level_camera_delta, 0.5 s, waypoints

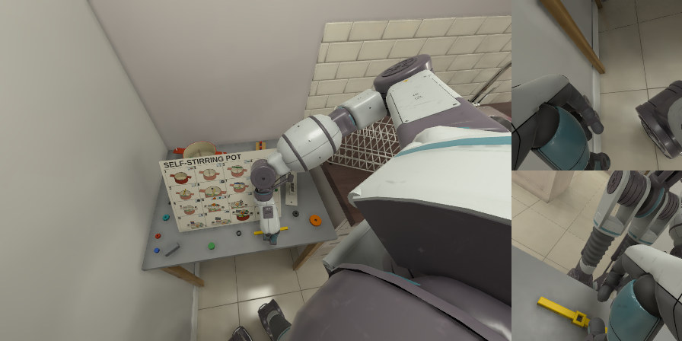R 51 684 260, -1 100 9, 9 9 -99, 14, tips 24 34 133, 26 82 136, 9 54 93. L -201 972 -176, 27 89 -36, 53 -45 -72, 30, tips 21 -33 153, 30 -83 154, 6 -83 155. Base. Head -36 51. Camera 1533, 0 78 63, 100 0 0

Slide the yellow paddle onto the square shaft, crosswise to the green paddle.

R506548508500500500501t500500500i500500500m499500500 L500500499500500500501t500500500i500499500m500500500 B500500500
